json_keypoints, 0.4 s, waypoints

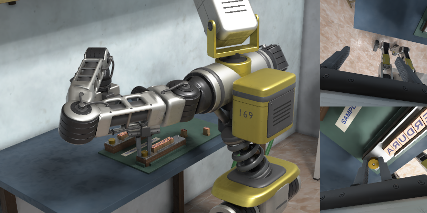R 394 26 55, 0 0 -100, -54 -84 0, 24. L 287 295 272, 0 0 -100, 0 -100 0, 110. Base. Camera -811 1214 895, 64 -68 -37, -74 -68 -3
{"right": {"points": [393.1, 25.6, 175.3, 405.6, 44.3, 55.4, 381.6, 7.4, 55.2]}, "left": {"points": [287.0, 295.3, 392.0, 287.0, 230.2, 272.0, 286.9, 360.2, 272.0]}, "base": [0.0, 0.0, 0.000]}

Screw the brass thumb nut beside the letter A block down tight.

{"right": {"points": [392.5, 26.0, 176.5, 402.9, 27.0, 56.5, 382.7, 24.2, 56.4]}, "left": {"points": [286.9, 295.2, 391.7, 286.9, 230.2, 271.7, 286.9, 360.2, 271.7]}, "base": [-0.6, 0.0, 0.000]}
